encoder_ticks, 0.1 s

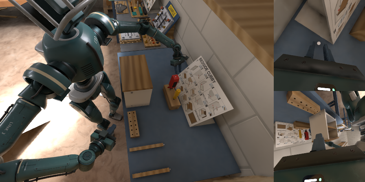R joints 59 90 -85 119 145 -49 81, 323 -230 1037, 5 86 -51, -100 2 -6, 0. L joints 63 54 -85 52 -67 47 124, 577 438 879, 37 -30 -88, -64 -77 -1, 28. Torso joints 495. Base. Camera 505 -369 1712, -19 50 -85, 93 37 1
2721,3070,1079,3405,3697,1491,2975,0,2760,2665,1081,2641,1290,2586,3456,28,495,0,0,2048

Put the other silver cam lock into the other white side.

2721,3069,1079,3405,3697,1490,2975,0,2757,2656,1083,2629,1292,2585,3450,28,495,0,0,2048
